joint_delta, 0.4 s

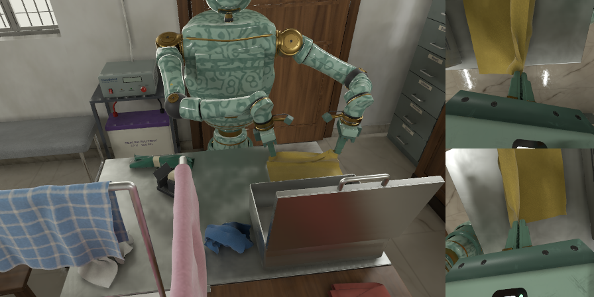R joints 77 -3 -79 82 99 -99 21, 436 141 86, -1 28 -96, 100 1 -1, 2. L joints 36 62 -23 107 117 -123 -32, 437 382 87, 0 -13 -99, -98 20 -3, 2. Torso joints 291. Base. Camera 1332 -43 769, -81 0 -59, 2 100 -3

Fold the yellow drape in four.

R485488522418477532409501 L534424502422465449366501 B500500500
